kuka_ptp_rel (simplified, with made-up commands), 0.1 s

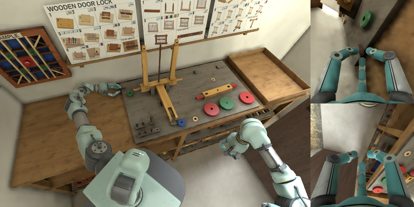R joints 97 45 -80 106 143 -128 63, 474 -229 987, 1 0 -100, 72 70 0, 28, tips 0 -22 147, 19 11 146, -19 11 146. L joints 63 74 -110 39 -3 83 97, 490 615 831, 75 -55 -36, -66 -59 -47, 22, tips 0 19 147, 16 -9 147, -16 -10 147. Torso joints 299. Base. Camera 34 -72 1780, 46 33 -83, 60 -80 2

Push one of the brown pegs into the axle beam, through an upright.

R: PTP_REL {A1 0.06, A2 -0.01, A3 -0.02, A4 0.00, A5 0.05, A6 -0.02, A7 0.03}
R: GRIP(28.2)
L: PTP_REL {A1 0.45, A2 0.00, A3 -0.78, A4 0.06, A5 0.37, A6 0.05, A7 -0.15}
L: GRIP(22.4)
